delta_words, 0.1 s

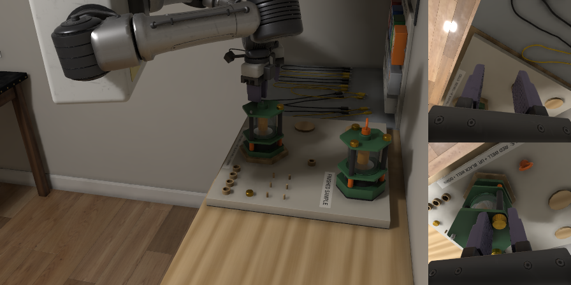R 92 541 1247, -1 100 0, 53 0 85, 25. L 142 573 1464, 0 100 0, 100 0 8, 42. Base. Camera 728, -3 48 88, 100 6 0

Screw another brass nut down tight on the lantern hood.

R away 1 ccw 30 L down 1 B500500500
